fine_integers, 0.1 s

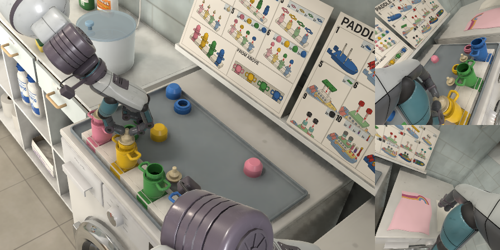R 770 -378 303, 1 0 -100, 100 0 1, 119, tips 21 -14 152, 30 130 154, 6 130 154. L 662 194 126, 1 0 -100, -98 18 -1, 0, tips 24 -42 133, 28 -69 135, 9 -56 78. Camera 531 -653 912, 23 71 -66, 96 -26 6
76978,-37784,30345,22183,22204,68,11900,2129,-1356,15192,2994,12963,15359,574,13031,15450,66161,19391,12594,-20111,24040,-105,0,2364,-4181,13306,2764,-6856,13534,887,-5574,7822

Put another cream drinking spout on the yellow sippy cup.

76970,-37770,30353,22183,22205,71,11900,2125,-1353,15192,2996,12954,15362,572,13023,15453,66176,19353,12323,-20094,24032,-137,0,2431,-4605,13164,2825,-6513,13344,885,-5525,7886
